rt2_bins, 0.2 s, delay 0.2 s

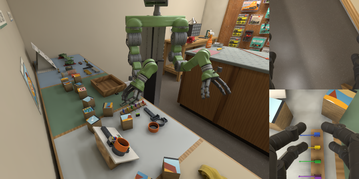R 603 -288 971, 37 -60 -71, -85 -52 0, 22, tips 18 -19 147, 18 19 147, -18 33 147, -18 -19 147. L 663 229 1021, 70 12 -71, 17 -98 0, 126, tips 18 74 147, 18 -74 147, -18 -74 147, -18 74 147. Base. Camera 1262 -306 1430, -86 8 -50, 10 100 0

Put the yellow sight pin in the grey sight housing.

0 128 128 128 128 128 128 210 128 128 128 128 128 128 128 127 128 128 128 128 128 128 128 128 128 128 0 128 128 128 128 128 128 128 128 128 128 128 128 128 128 128
